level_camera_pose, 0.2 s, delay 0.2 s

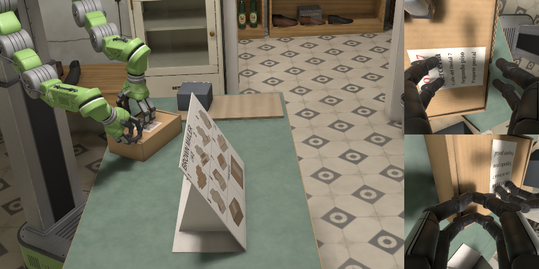R -284 865 1574, 35 77 53, 41 -64 65, 0, tips 19 -3 145, 18 6 146, -18 7 146, -18 -2 144. L -291 856 1687, -15 99 9, -83 -17 53, 82, tips 18 42 146, 18 -55 145, -18 -52 146, -18 43 147. Base. Camera 949, -3 49 87, 100 6 0
R429716643535577553541436565000t500500500i500500500m500500500r500500500 L427714672485599509417483553082t500500500i500500500m500500500r500500500 B500500500

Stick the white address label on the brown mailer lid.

R429717644535577554541436564000t500499500i500498499m500496498r500498500 L427717672483598511418479553079i500504502m500496502
